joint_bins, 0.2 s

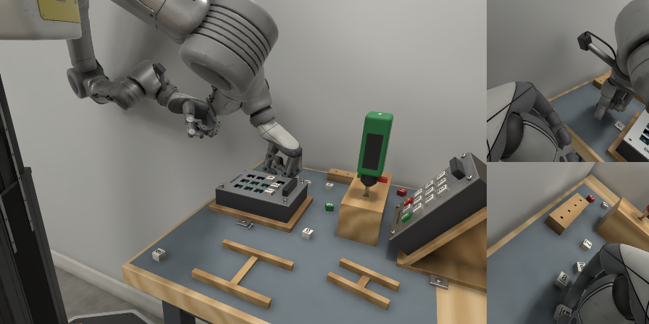R joints 57 21 -93 93 34 -86 129, 571 -7 892, -13 9 -99, 82 -54 -16, 2, tips 17 37 122, 19 63 123, 6 47 76, -11 44 68. L joints -10 35 -53 130 -22 -53 109, 395 82 980, 21 -69 -69, -92 -38 9, 3, tips 17 -36 122, 18 -65 124, 7 -47 81, -11 -44 71. Torso joints 921. Base. Camera 361 -742 1230, 15 92 -36, 99 -16 1

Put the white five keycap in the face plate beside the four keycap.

132 134 129 139 129 128 119 0 129 129 128 128 128 128 128 128 126 128 128 126 128 128 128 128 128 128 128 9 128 128 128 128 128 128 128 128 128 128 128 128 128 128 128 128
